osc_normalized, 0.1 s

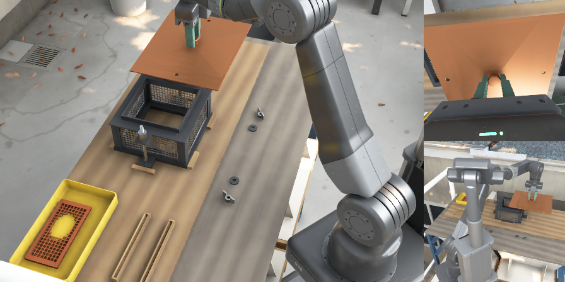R 109 -610 1066, 0 0 -100, -79 -61 0, 27. Camera 689 357 1894, -37 -57 -73, -83 55 -1

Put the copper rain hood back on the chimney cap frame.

[0.135, 0.064, -0.001, 0.000, 0.000, 0.000, 0.99]
